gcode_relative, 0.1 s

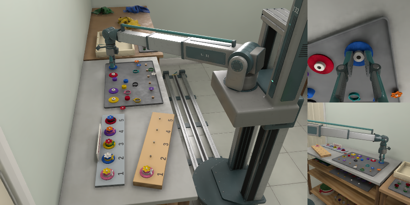R 675 -637 33, 0 0 -100, -30 -95 0, 22. Base. Camera 602 1054 944, -10 -80 -59, -99 13 0

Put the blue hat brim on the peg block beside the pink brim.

G91 G1 X-1.4 Y8.3 Z15.8 A0.0 B0.0 C0.0 S0.0
